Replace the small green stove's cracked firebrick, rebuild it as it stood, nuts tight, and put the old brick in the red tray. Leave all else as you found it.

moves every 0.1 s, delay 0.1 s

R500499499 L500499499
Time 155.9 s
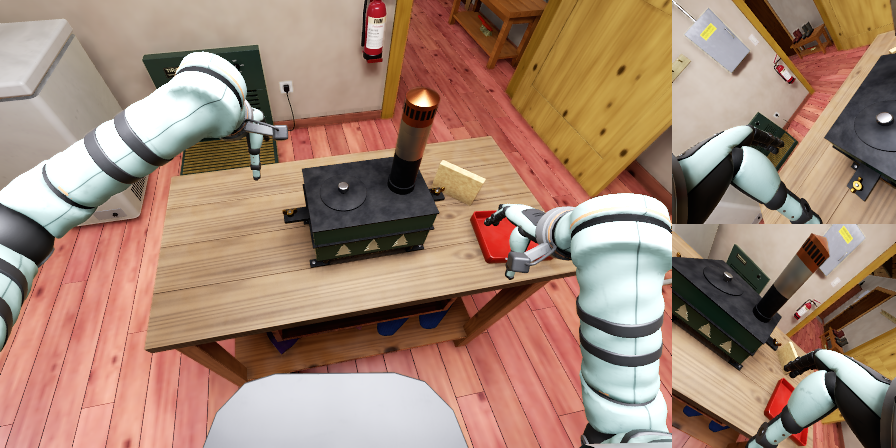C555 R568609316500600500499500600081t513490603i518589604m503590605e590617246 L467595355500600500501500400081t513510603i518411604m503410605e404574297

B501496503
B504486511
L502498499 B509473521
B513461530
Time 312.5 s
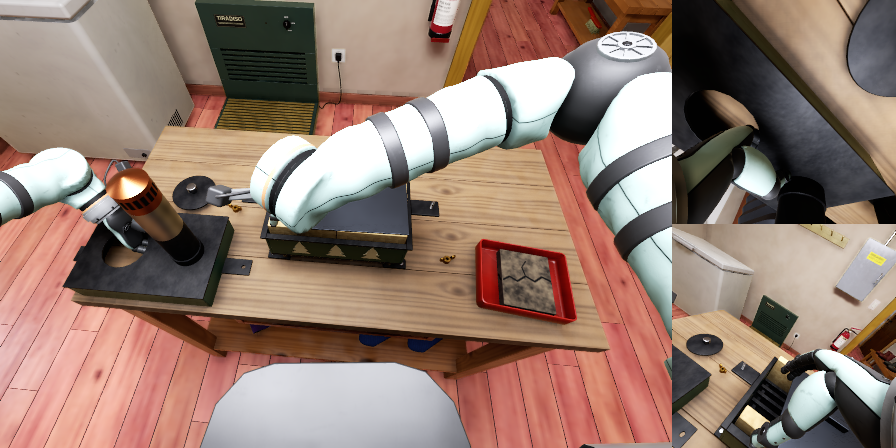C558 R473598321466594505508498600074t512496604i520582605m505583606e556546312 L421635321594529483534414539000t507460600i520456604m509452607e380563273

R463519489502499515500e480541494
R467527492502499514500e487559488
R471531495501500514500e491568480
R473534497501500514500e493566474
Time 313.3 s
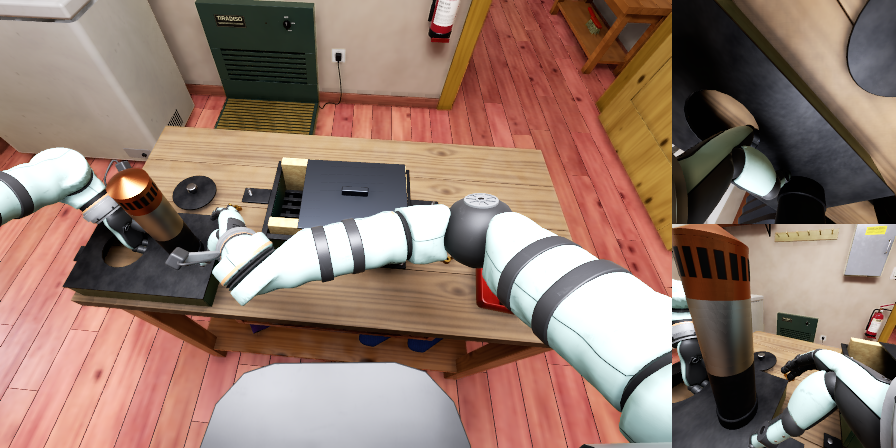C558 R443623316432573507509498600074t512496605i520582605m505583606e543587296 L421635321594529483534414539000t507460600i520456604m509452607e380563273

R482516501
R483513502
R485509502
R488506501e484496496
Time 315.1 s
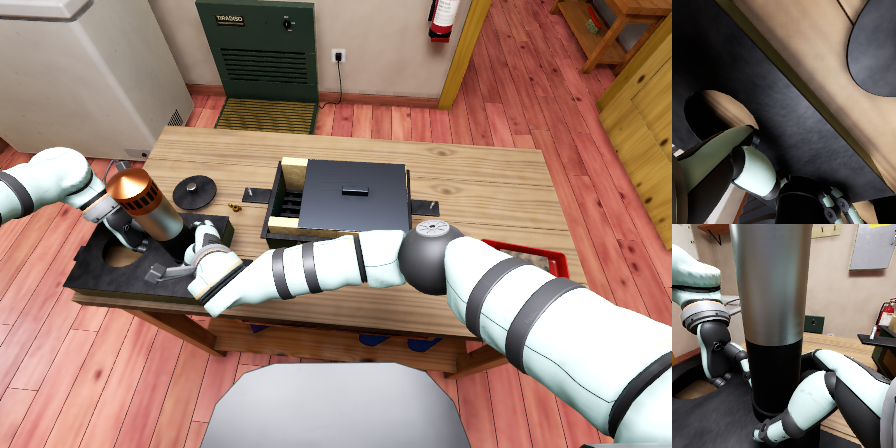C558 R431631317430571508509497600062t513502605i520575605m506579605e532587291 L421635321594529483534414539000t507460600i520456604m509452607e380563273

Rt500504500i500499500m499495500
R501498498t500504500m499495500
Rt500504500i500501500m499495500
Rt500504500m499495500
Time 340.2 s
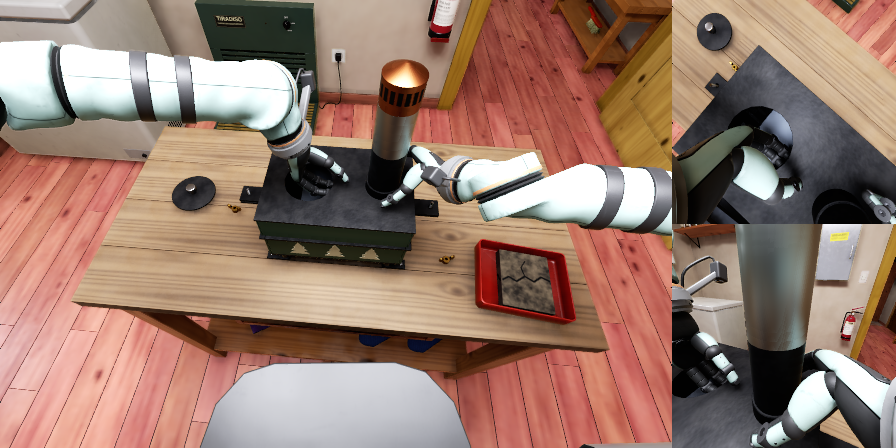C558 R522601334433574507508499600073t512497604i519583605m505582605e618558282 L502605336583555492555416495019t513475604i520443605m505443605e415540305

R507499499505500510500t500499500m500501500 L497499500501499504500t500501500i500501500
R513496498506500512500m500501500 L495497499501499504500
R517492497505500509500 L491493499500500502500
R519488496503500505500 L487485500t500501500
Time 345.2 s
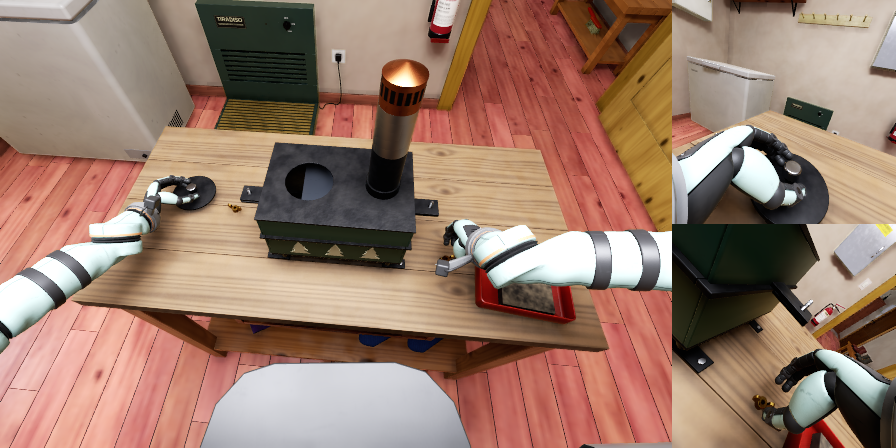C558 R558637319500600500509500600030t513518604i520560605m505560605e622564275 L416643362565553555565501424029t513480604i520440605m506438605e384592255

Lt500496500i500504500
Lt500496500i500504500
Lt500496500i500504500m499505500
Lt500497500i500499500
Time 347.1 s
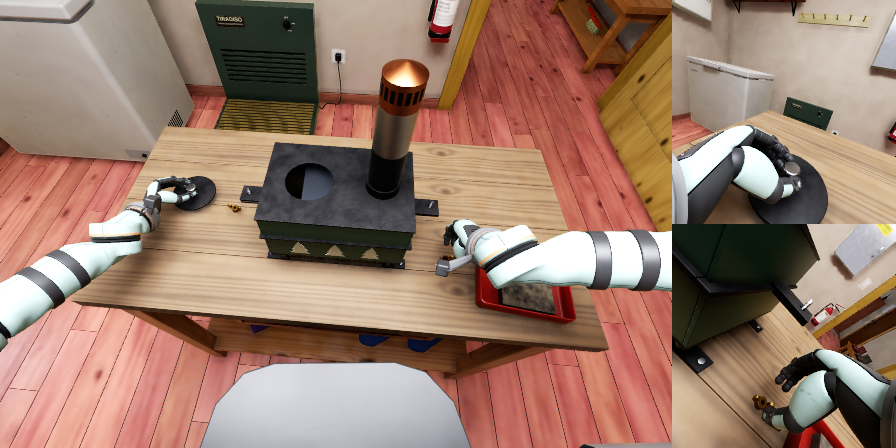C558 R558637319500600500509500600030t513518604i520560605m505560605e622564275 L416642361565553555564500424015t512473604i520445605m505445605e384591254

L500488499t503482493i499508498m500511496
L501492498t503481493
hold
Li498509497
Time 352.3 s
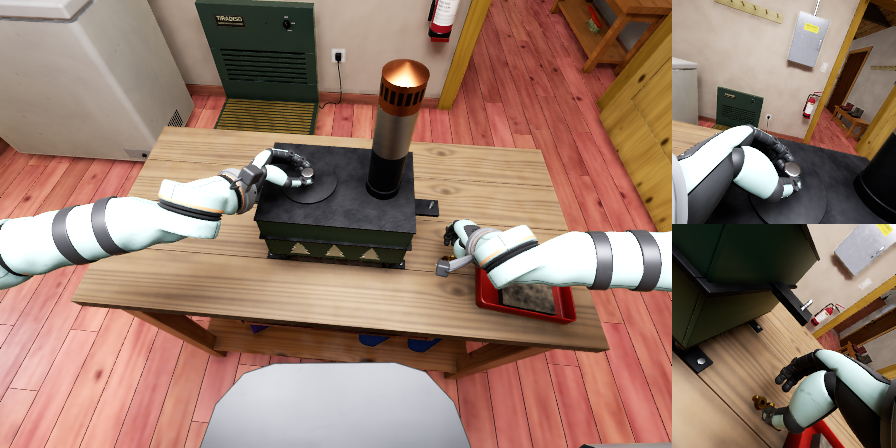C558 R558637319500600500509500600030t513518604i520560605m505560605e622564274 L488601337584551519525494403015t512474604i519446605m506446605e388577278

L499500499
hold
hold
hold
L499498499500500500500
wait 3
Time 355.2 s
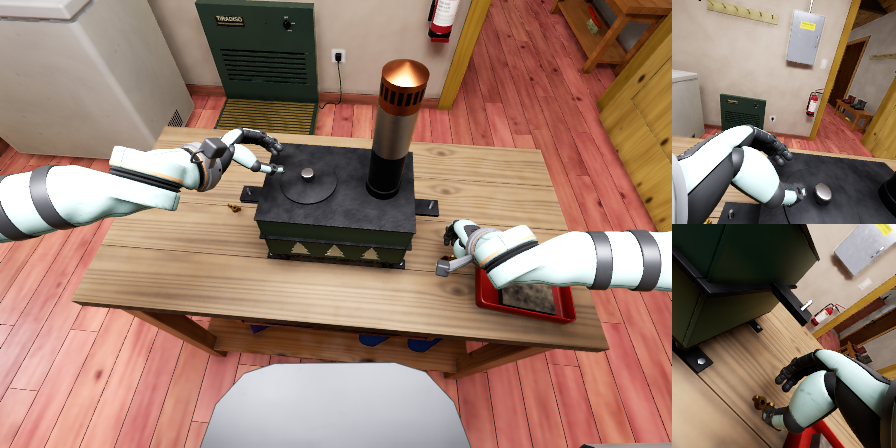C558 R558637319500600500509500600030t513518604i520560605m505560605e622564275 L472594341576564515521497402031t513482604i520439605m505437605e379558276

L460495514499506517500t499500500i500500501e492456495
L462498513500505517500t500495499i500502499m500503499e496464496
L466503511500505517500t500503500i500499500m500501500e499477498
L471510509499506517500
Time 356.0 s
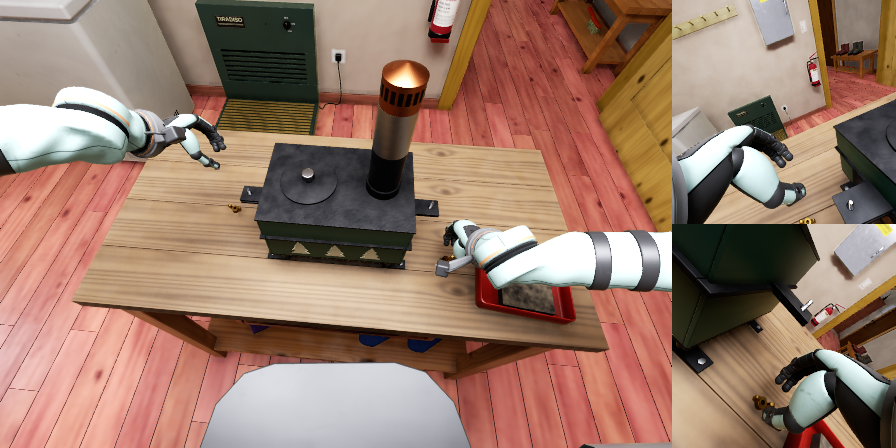C558 R558637319500600500509500600030t513518604i520560605m505560605e622564275 L446604350538592504504502400030t513482605i520440605m505439605e378542275

L496540500499505517500
L498542500500505518500
L499542499500505517500e516520518
L499540499500505515500
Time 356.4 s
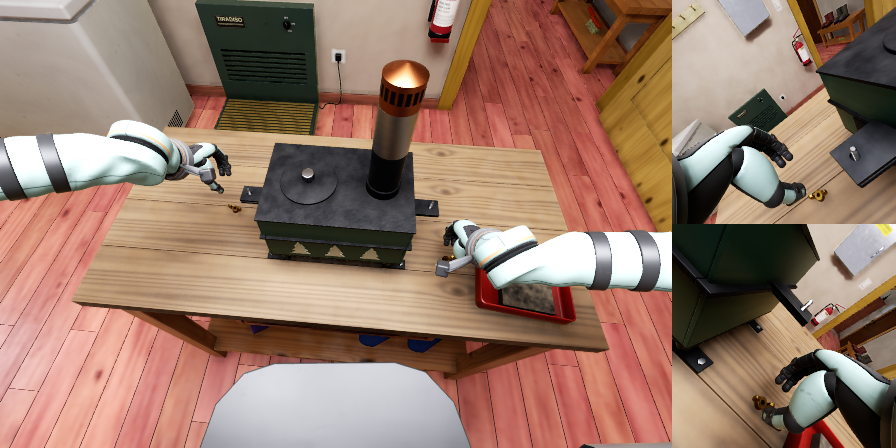C558 R558637319500600500509500600030t513518604i520560605m505560605e622564275 L443625350510600500495501400030t513482605i520440605m505439605e384551284

L499534499500504510500
L500526499500501505500
L500513498
hold
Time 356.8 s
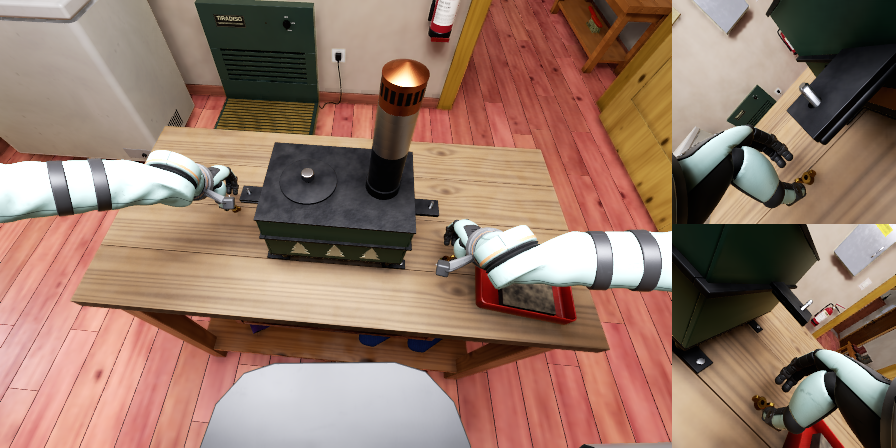C558 R558637319500600500509500600030t513518604i520560605m505560605e622564274 L443637350500600499491499400030t513482605i520440605m505439605e388558286

L500498499
hold
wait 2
R500499499500499500500 L500499499500502500500
R500502498500493500500 L499503499500507500500
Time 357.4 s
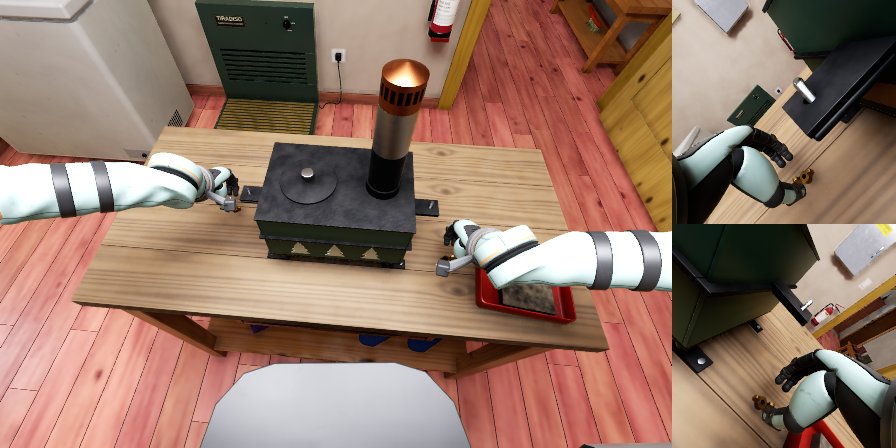C558 R558637319500600500509500600030t513518604i520560605m505560605e622564274 L443637350500600500492500400030t513482605i520440605m505439605e388558286

R501506497500487500500 L499506499501511500500
R501507497500484500500 L499507499501513500500
R501507497500484500500 L499507498500514500500
R501508498500487500500 L499508498500510500500
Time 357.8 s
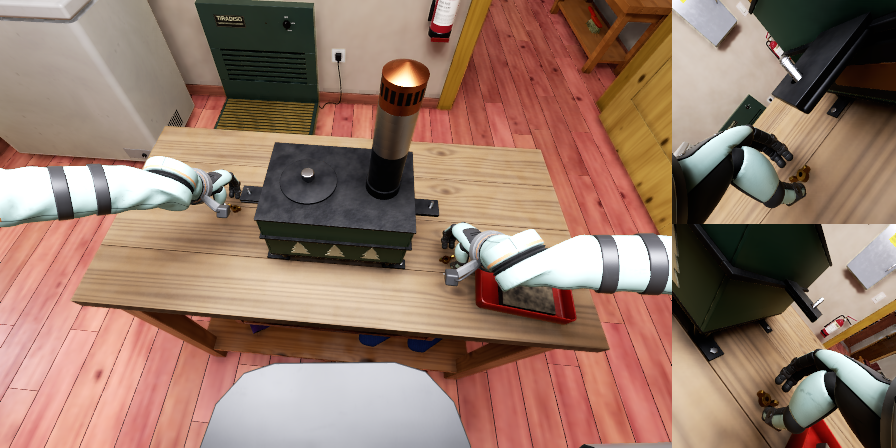C558 R558640318500600500492500600030t513518604i520560605m505560605e623562273 L443640350500600500477500403030t513482605i520440605m505439605e388559286

R501509498500491500500 L500509499500505499500
R500510498500495500500 L500509499
R499509499 L500508499
R500505499 L500504499
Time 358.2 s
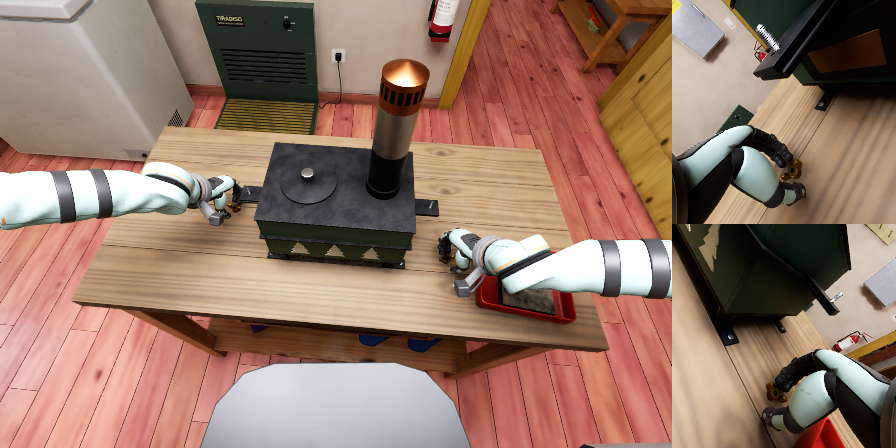C558 R558645318500600500477500597030t513518604i520560605m505560605e624563272 L442644350500600500467500406030t513482605i520440605m505439605e388561286

hold
R500499499
Rt500502500i500498500m500498500 Lt500496500i500503500m500502500
Rt500504500i500496500m500495500 Lt500494500i500505500m500504500
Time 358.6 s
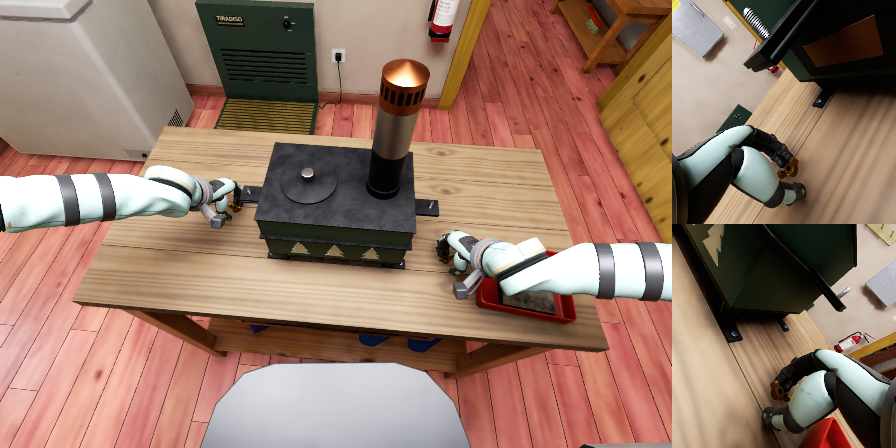C558 R558646318500600500477500597030t513518604i520560605m505560605e624564272 L442645350500600500467500405029t513482605i520440605m505439605e388561286

Lt500494500m500504500
Rt500504500i500496500m500495500 Lt500495500i500505500m500504500
Ri500496500m500495500 Lt500496500i500505500m500504500
Rt500503500i500496500m500495500 Lt500495500i500505500m500504500
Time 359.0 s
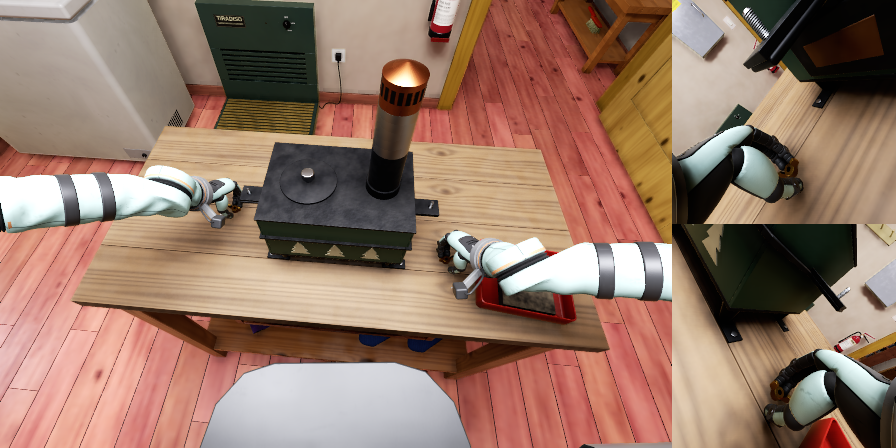C558 R558646318500600500477500597020t513523604i520556605m505554605e624564272 L442645350500600500467500405016t513474605i520447605m505445605e388561286

Rt500503500i500495500m500495500 Lt500495500i500505500m500504500
Rt500503500i500495500m500495500 Lt500495500i500505500m500504500
Rt500503500i500495500m500495500 Lm500504500
Rt500503500i500495500m500495500 Lt500498499i500502499m500501500
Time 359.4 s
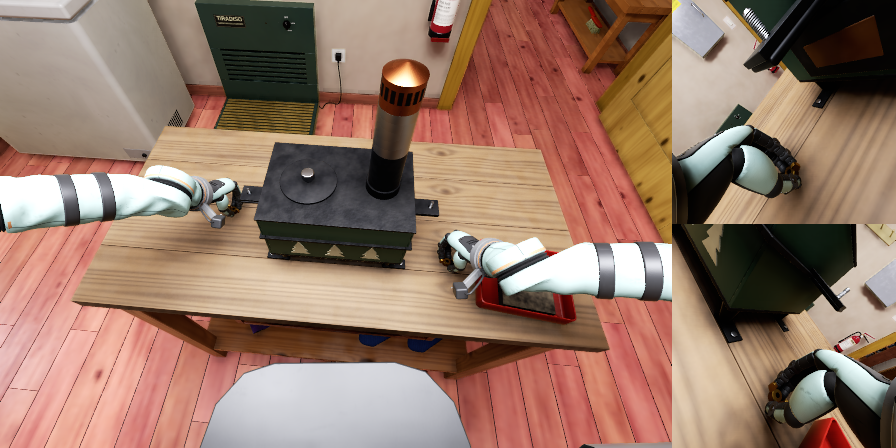C558 R558646318500600500477500597012t513525604i520552605m505549605e624564272 L442645350500600500467500405009t513471605i520451606m505448605e388561286

Rt500504500i500495500m500495500 Lt501493498i499503499m500502499
Rt500499500i499494500m500500499 Lt501488496i499505498m500503498
Rt500503499i499498499m500499499 Lt501486495i499506498m500505498
Rt500508498i499497498m500497498
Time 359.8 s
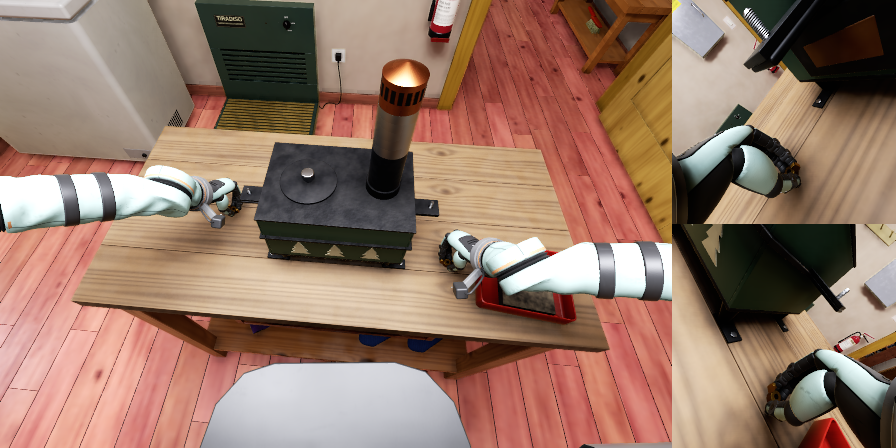C558 R558645318500600500477500597010t513525605i521548606m505546605e624564272 L442645350500600500467500405007t513470605i520451606m505448605e388561286

Rt501513496i499496497m500494498 Li499507498m499506498
Rt501513496i499494498 Lt502488496m499507497
R500498499 L500498499t502490497i498506498m500506497
R500494499 L500494499t502492498i498505498m500505498
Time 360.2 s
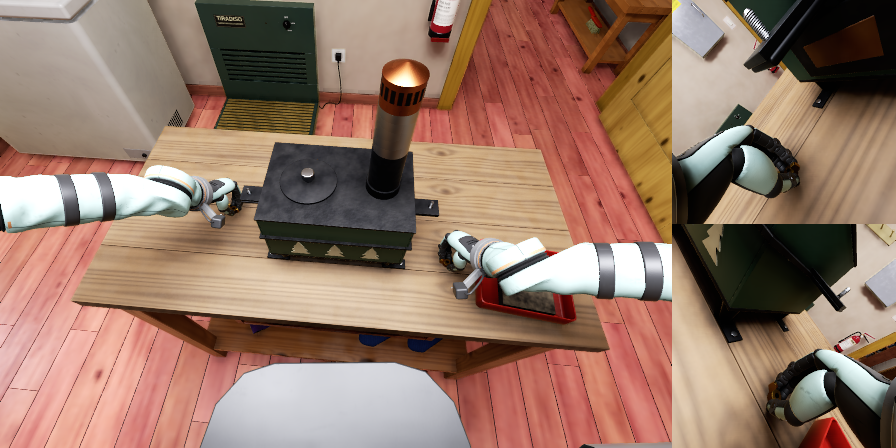C558 R558646318500600500477500597007t513528604i521548605m506546605e624564272 L442645350500600500467500405006t512469604i521452606m505448605e388561286

R500489500500501500500m499494497 L500488499
R500480499500505500500 L500480499500497500500
R500472499500508500500e502485503 L500472499500494500500m500504499e497483501
R500463499500510500500e502480504 L500463499500492500500e497477501
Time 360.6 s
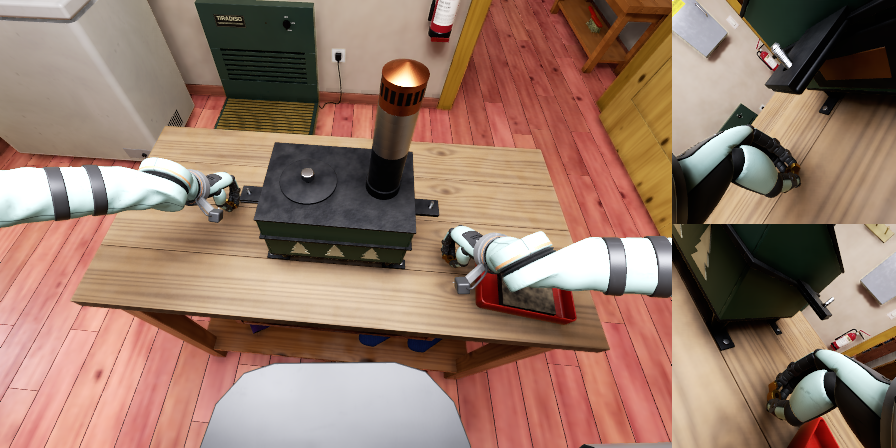C558 R558639318500600500482500598007t513528604i521548606m506545605e624561271 L442639350500600500470500404007t513470605i520452605m505449605e387558285

R499456499500511500500e502478503 L500456499500491500500
R499453499500511500500e503476502 L500453499500492500500
R499453500500510500500e500477503 L501453499500492500500t502489496m500505498
R496456504500510500500e496480508 L505456496499492500500t502487496i499506498
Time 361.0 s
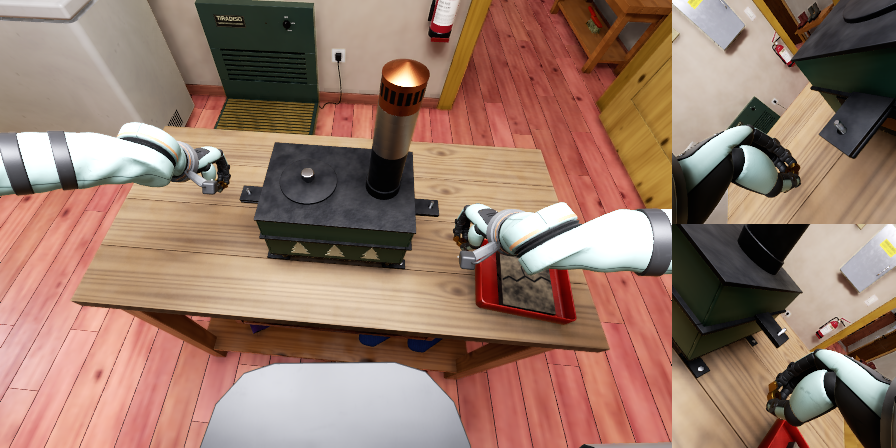C558 R558618318500600500500500600006t513528604i521548606m506545605e626549272 L443618350500600501484501401007t513470605i520451605m505449605e384544284

R491462509500509500500e491484515 L511461492499493500500t502487495m500506497
R485476515500505500500 L519476488i499507498
R480489520 L525490485500499500500
R478497523 L527497484t501492497i499506498m500504498
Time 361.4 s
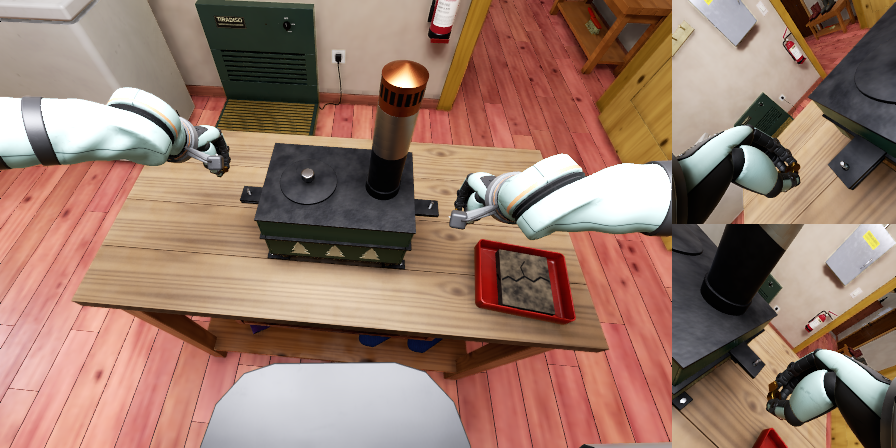C558 R553608323500600500509500600006t513528604i521548606m506545605e622545278 L449607346500600500491500400006t513469604i520451606m505449605e385539285

R479500522 L526499484
R484503515 L520503487
R490505508 L513506491t502490497
R495503503 Lt502491497i498504498
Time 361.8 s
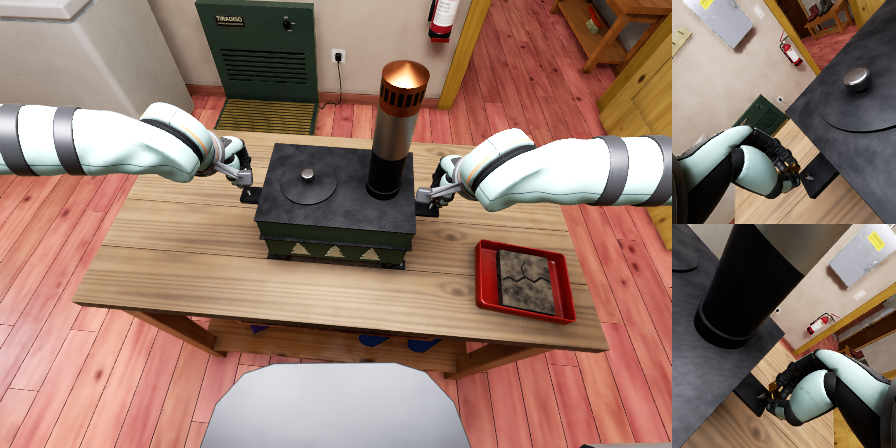C558 R545609332500600500509500600006t513528604i521548606m506545605e614549288 L459609340500600500491500400007t512470604i521452605m505449605e390541290

L502500498
L500499499
hold
hold
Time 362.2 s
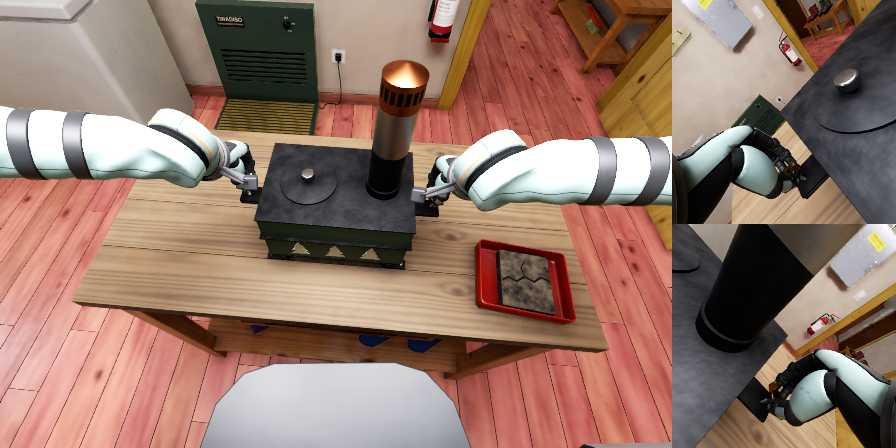C558 R545610332500600500509500600006t513528604i521548606m506545605e613550289 L460609340500600500491500400007t513470604i520451605m505449605e391542290

hold
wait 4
R500499499502500499500 L500499498501500500500
R501501499506500498500 L500501497502500499500
R501503498506500499500 L500503497503500498500
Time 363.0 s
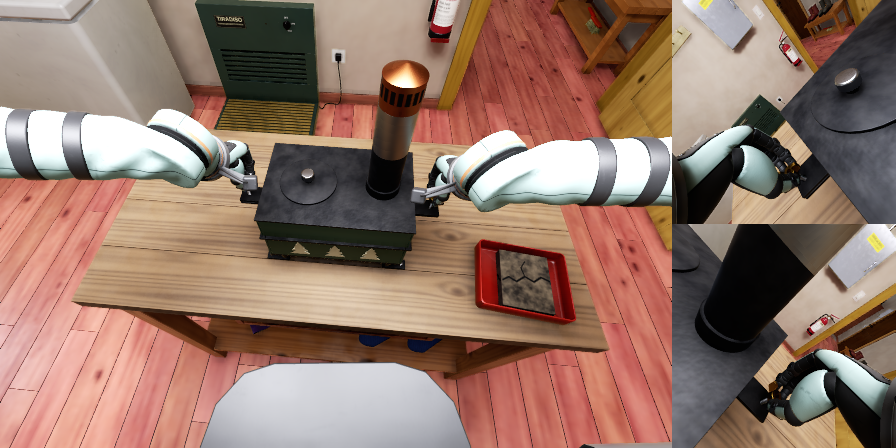C558 R545610332500600501509499600006t513528604i521548606m506545605e613550288 L460609340500600500491500400007t513470604i520451605m505449605e391542290

R501504498503500499500 L501504498
R500504499 L501504498
R500504500 L500504498
R500504499 L500504499
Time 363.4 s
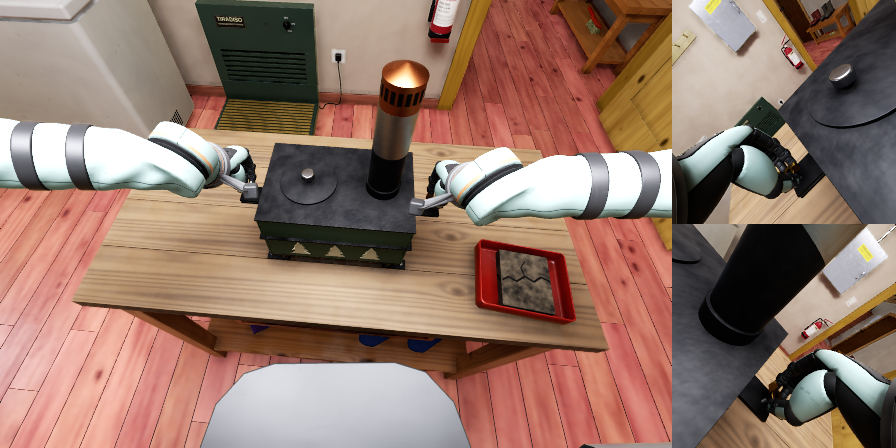C558 R545612333502600507509493599006t513528604i521548606m506545605e613553288 L460612339502600503491503400007t513470604i520451605m505449605e390545290

R500503498 L500504499
R500502499 L500502499
L500500499
Ri498493497 Lt500492498
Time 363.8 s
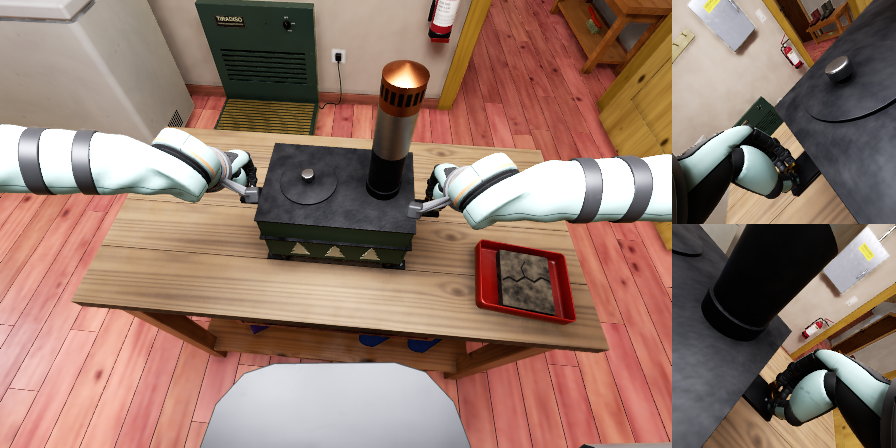C558 R545614332502600507509493599006t513528604i521549606m506545605e613554288 L460614339502600503491503400007t513470604i520451605m505449605e390546290

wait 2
Rt500505499i499496499m500497499 Lt500496499i500503499m500502499
Rt500501500i500500501m500499500 Lt500500499i501500500m500501500
Rt500499500i500501500m500501500 Lt500501500i500499500m500499500
R500499498t500499500i500501500m500502500 Lt500502500i499498500m500498500
Rt500498499i500502499m500502499 Lt500502500i499498500m500498500
Rt500497500i500503500m500503500 Lt500503500i500497500m500497500
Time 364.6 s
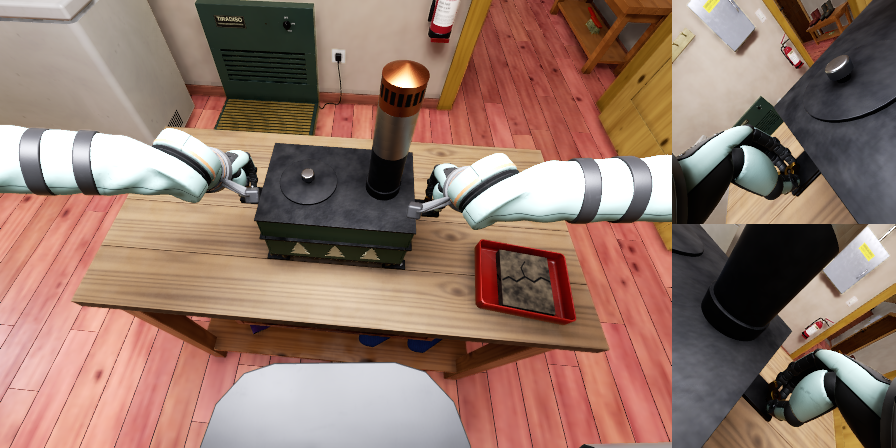C558 R545614332502600507509493599010t513526604i521550606m506547606e613554288 L460614339502600503491503400010t513471604i520449605m505447605e390546290

Rt500492500i500509499m500512499 Lt500508500i500492500m500493500
Rt500494501i499508500m500512500 Li500493500m500494500
Rt499497500i499505499m500508500 Li500496500m500498500
Ri500501500 Li500499500
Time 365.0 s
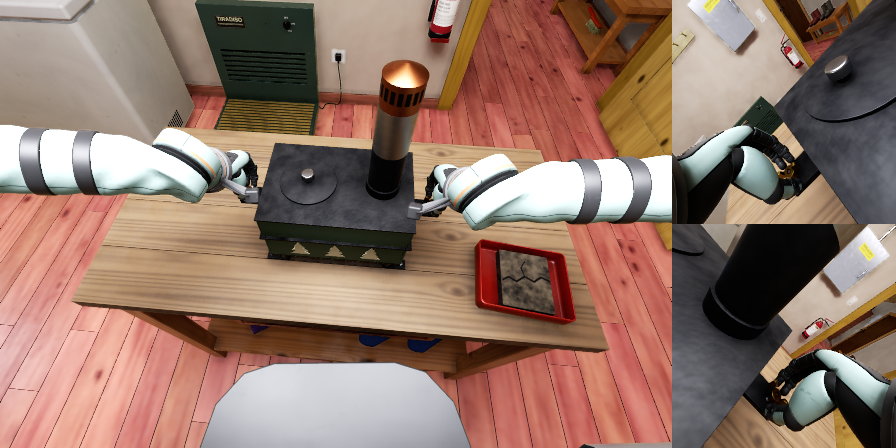C558 R545614332502600507509493599026t513520604i520558605m506558605e613554288 L460614339502600503491503400025t513478604i520442605m505440605e390546290

R500499498503500501500t500496500i500504500m500504500 L500500498503500499500t500505500i500496500m500497500
R500501495509500502500t500492500i500508500m500508500 L499501495509499498500t500509500i500492500m500492500
R499502493512501502500 L498502494513499497500
R499502493513501503500 L498502494514499496500
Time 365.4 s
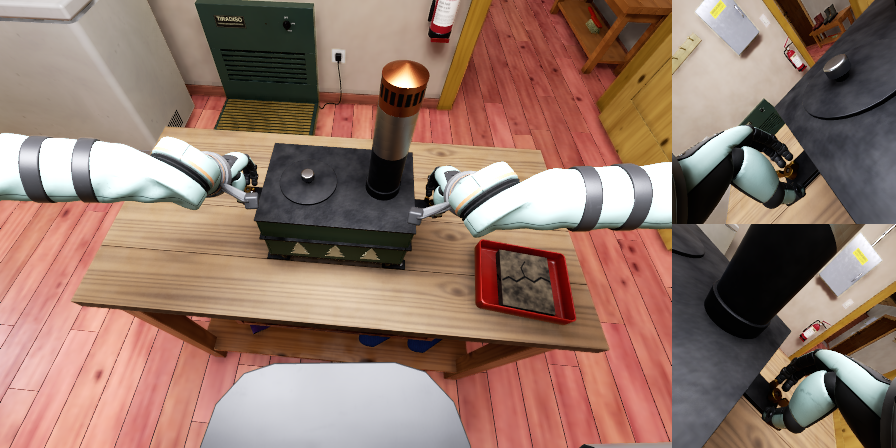C558 R545614332500599513509487599033t513517604i520562605m506562605e614556287 L460614339504600509492509401032t512483604i520438606m505438605e389548288

R499502493513500503500e503513494 L499502494514499496500
R499503493513500502500e502514494 L499503494514500496500e494517491
R502502494510501502500e503511493 L503502494511500496500e498514495
R508500495 L508500495
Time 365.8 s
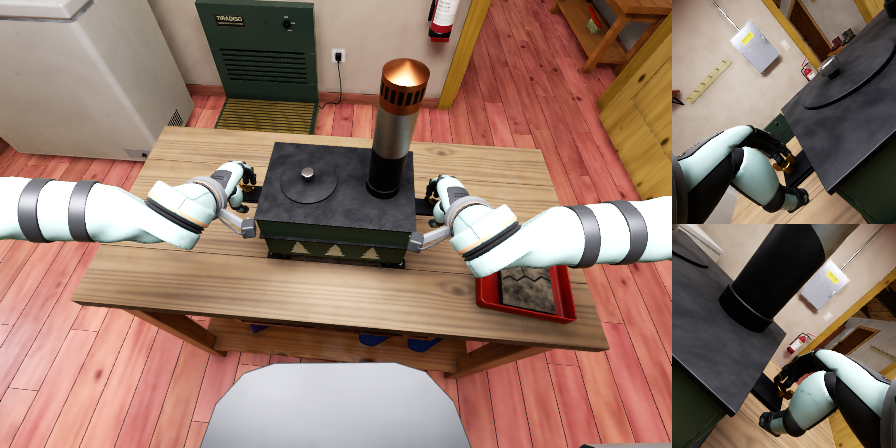C558 R545616330496594534511467594042t513512604i520567605m506567605e616563283 L459616337510594532494533406042t512488604i520434605m505433605e385557284

R512499493 L512500493
R513499490 L514499490
R509499486 L509499485
R500499482 L499499481
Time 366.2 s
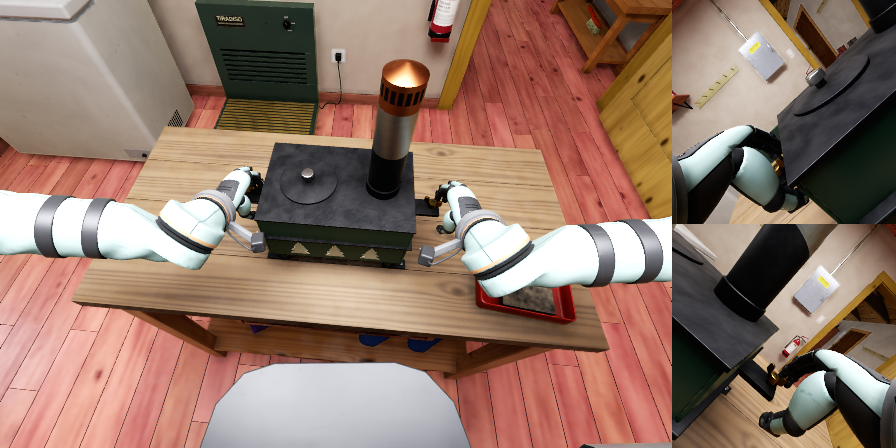C558 R549616327496593535511465593042t513512604i520567605m506567605e619561279 L464616334511593534494535406042t512488604i520434605m505433605e388560285

R489499483 L488499483
R478499489i500497500 L477498490m500504500e484488485
R473498498i500496500e480518517 L472499499m499505499e484483485
R473498507i501496500e480512519 L473500509m498505499
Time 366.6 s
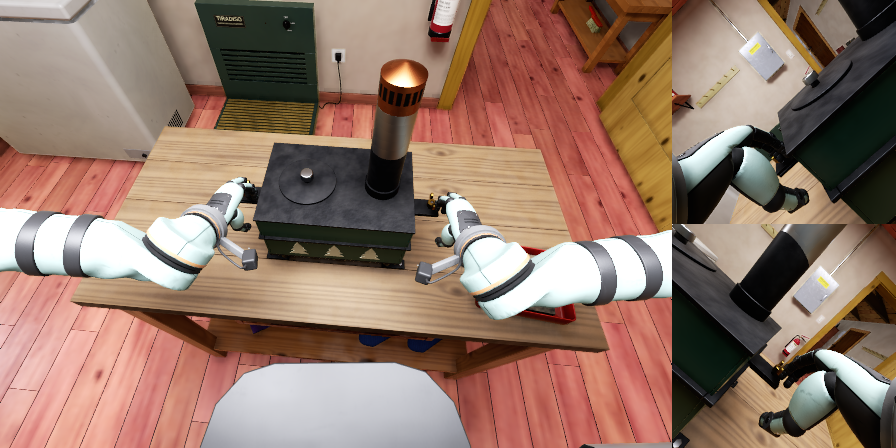C558 R543616321496593535512465593042t513512604i519568605m506567605e614569282 L458616328511593534494535407043t512488604i520434605m507432606e381557279

R482499515 L483500517
R494500520500499500500i500501500 L498499520m499500500
R509500518 L512499517m500498501
R521499512m500503501 L524499509i500497500
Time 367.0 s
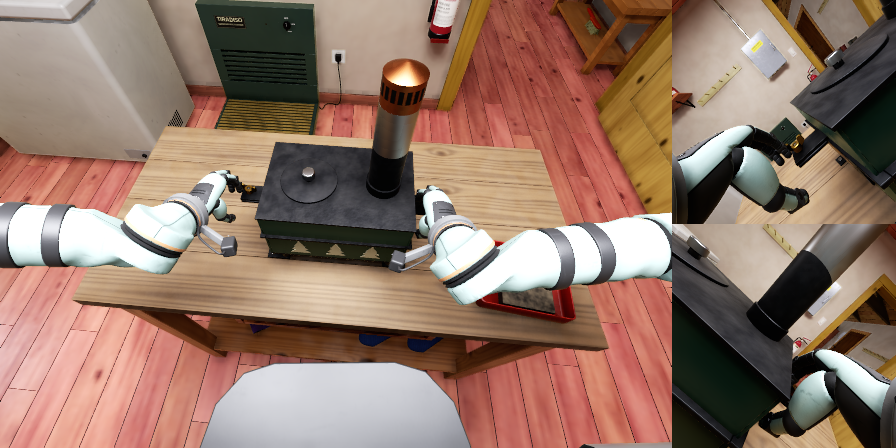C558 R539616327496593536511465593040t513512604i520565605m505564605e611569287 L454616335511593534494535406040t512488604i520436605m505435605e381555280

R527499502e519480487 L529499499i501496500e518512518
R528499492 L527498488e516512514
R521498485m499500500 L516498480i501499500e508510505
R507498479m500499500 L501498477i500501500e497505495
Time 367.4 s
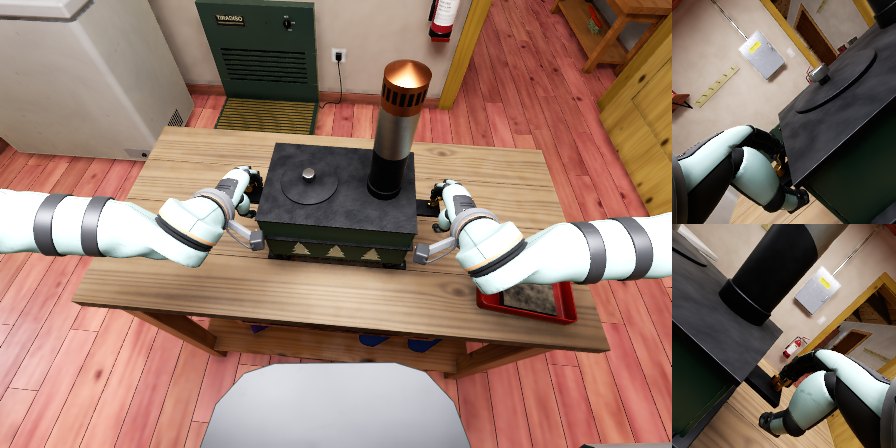C558 R549616327496593536511465593043t513512604i520568605m506568606e620561278 L464616334511593534495535406044t512488604i520432605m505431606e388560285

R492498480 L487498481m501504499e489498488
R480498486i500496500 L476499489e483490483
R474498496 L472499500m500506498e484485484
R473499504i500496500 L474499510e489485488
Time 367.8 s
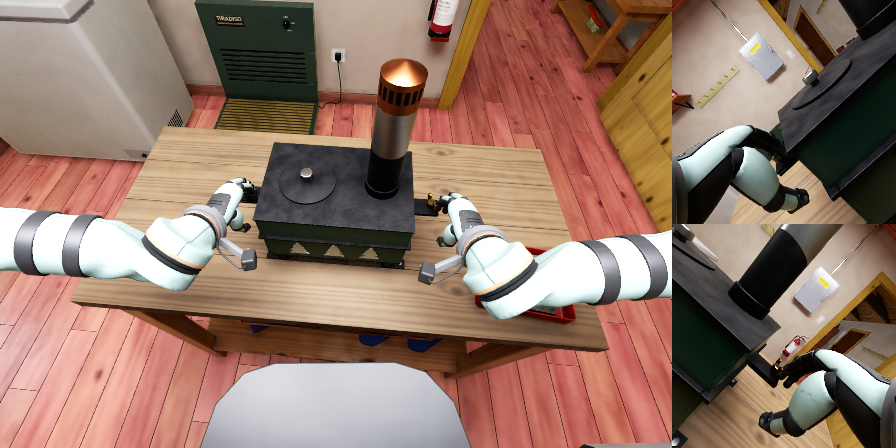C558 R544616321496593536511465593043t513512604i519568605m506567606e615568281 L458616328511593534494535406043t512488604i520433605m507433605e381557279

R479499513i501498500 L484500518m499502499e497491497
R490499519i501500500 L499500520m499499501e505498507
R504500519i500501500m501502500 L513500516e513505515
R517499515 L525499509m500498501e517510519
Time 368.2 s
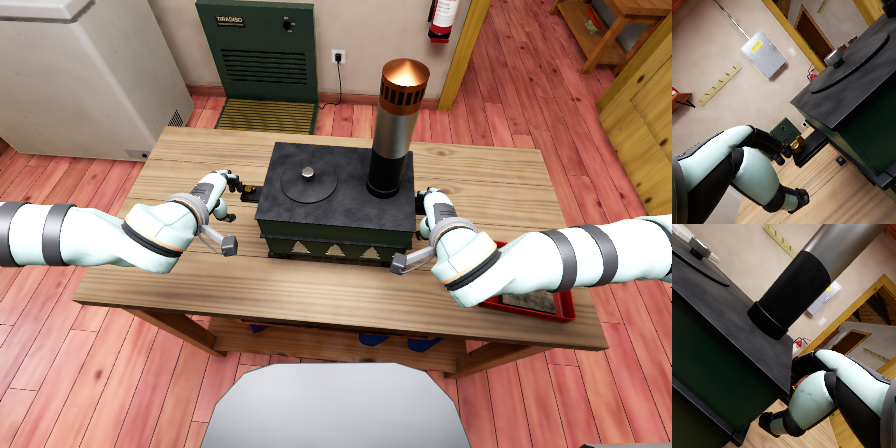C558 R539616327496593536511465593040t513512604i520565605m506564605e612568286 L455616336511593534494535406041t512488604i520436605m505435605e383555282

R526499506m500504500 L529498498i500497500e518513517
R529499496 L526498487i501497500e513514511
R524498487 L515498480e506510504
R512498479 L500498477i500501500e497505495
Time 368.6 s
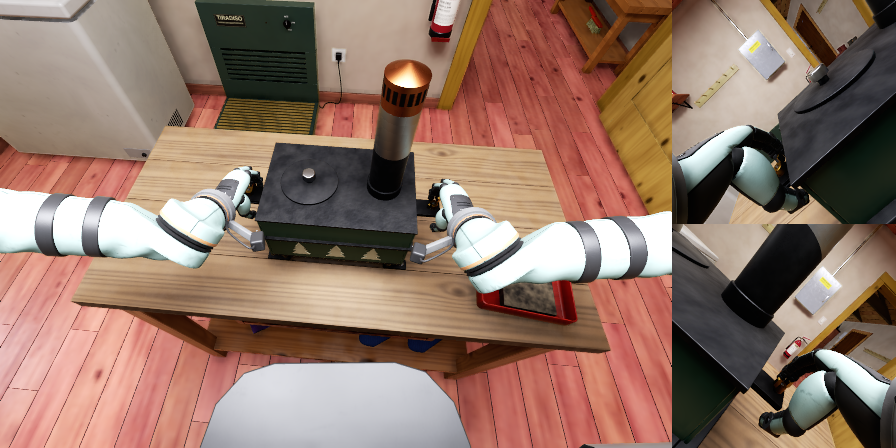C558 R547616328496593535511465593042t513512604i520566605m506568605e618562280 L464616335511593534495535406043t512488604i520432605m505432606e388559285

R498498479m499499500 L486498481e488497487
R484499484 L475499490m500505499e483489482
R475499493i500496500m500499500 L472499501m499506499e485485484
R471499501 L475499511e489485489
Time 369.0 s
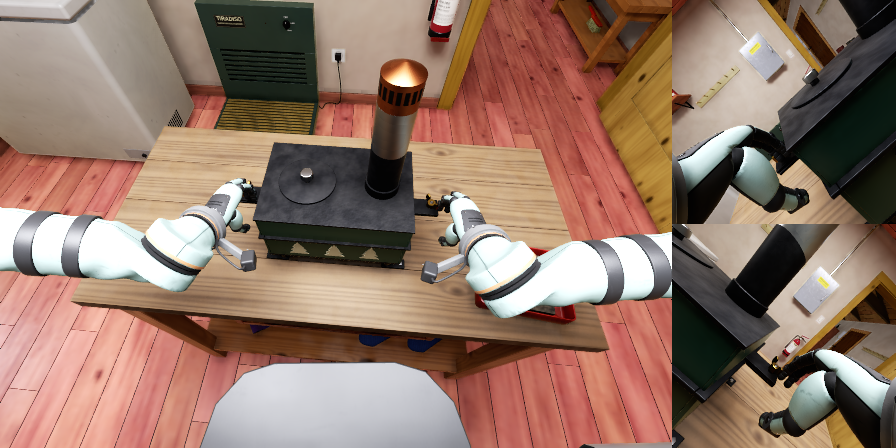C558 R545617321496593536511465593043t513512604i519569605m505567605e616567281 L458616328511593534494535407043t512488604i520433605m507433605e381557279

R476499510 L485500518e497491498
R487499518i501500500 L500500520m500499500e506498508
R500500520i500501500 L514500516m500498500e513506515
R513499517 L525499508e518511519
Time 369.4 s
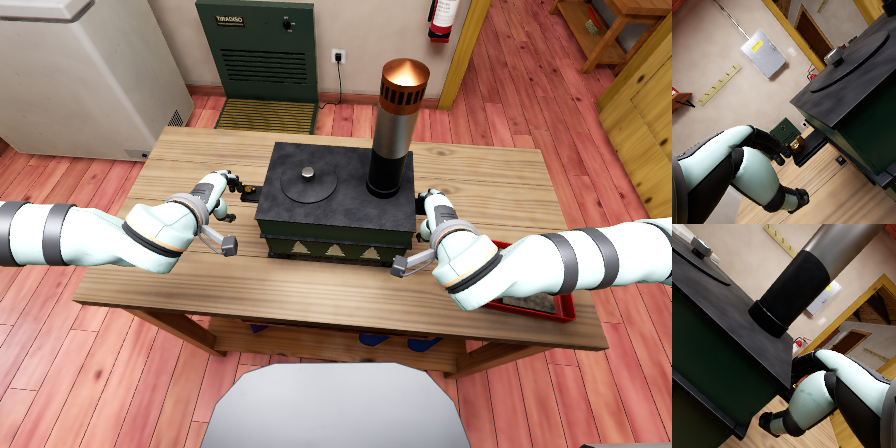C558 R538616325496593536511465593040t513512604i520565605m505564605e611570286 L454616335511593534494535406040t512488604i520435605m505435605e382554280

R523499509i500501500m500503501 L528499497i501497500e518513517
R529499499m500503500 L525498487i502497500
R526499489m499502500 L515497480
R516498482 L500498477i500501500
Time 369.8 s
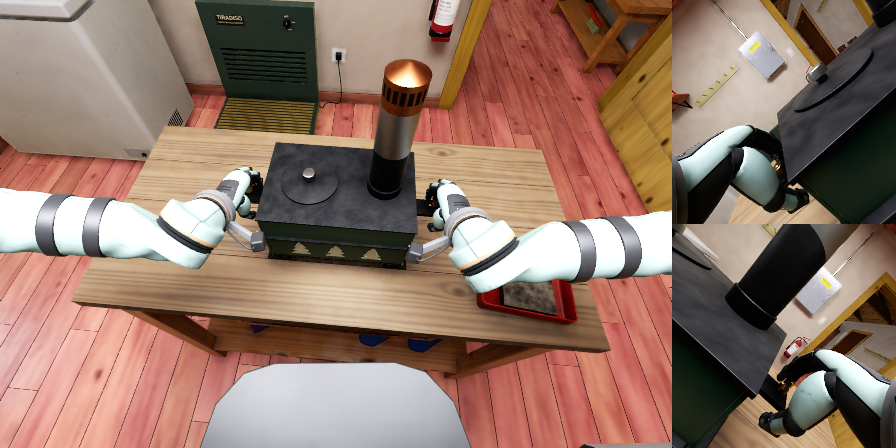C558 R546617329496593535511465593042t513512604i520566605m506568606e617563281 L464617334511593534495535406043t512488604i520432605m505432605e388559285

R502498480m500499500 L486498481
R489498482i499497500m500499500 L474499490m500505499
R478498489i499496500e485517512 L472499502m499506499e484483485
R472499498i500495500e479519518 L475499512e490483491
